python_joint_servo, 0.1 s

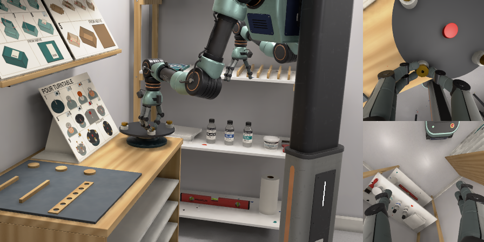R joints 36 3 74 3 -110 -91, 592 -261 228, 0 0 -100, 0 100 0, 126, tips 0 -75 146, 12 74 147, -12 74 147. L joints 2 15 96 15 -96 103, 434 323 94, 2 0 -100, 20 -98 0, 19, tips 0 19 145, 12 -17 146, -12 -18 146. Torso joints 936. Base. Camera -1156 1301 595, 79 -56 -25, -57 -82 3
right.servo_j([0.626, 0.055, 1.292, 0.046, -1.918, -1.588])
right.gripper.move(0.126)
right.move_thumb(0.000, -0.075, 0.146)
right.move_index(0.012, 0.074, 0.147)
right.move_middle(-0.012, 0.074, 0.147)
left.servo_j([0.029, 0.266, 1.676, 0.262, -1.676, 1.800])
left.gripper.move(0.019)
left.move_thumb(0.000, 0.019, 0.145)
left.move_index(0.012, -0.017, 0.146)
left.move_middle(-0.012, -0.018, 0.146)
torso.move(0.936)
base.move(0.000, 0.000, 0.000)

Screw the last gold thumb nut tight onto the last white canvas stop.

left.servo_j([0.029, 0.283, 1.727, 0.280, -1.723, 1.813])
left.gripper.move(0.027)
left.move_thumb(0.000, 0.024, 0.145)
left.move_index(0.012, -0.022, 0.146)
left.move_middle(-0.012, -0.023, 0.146)
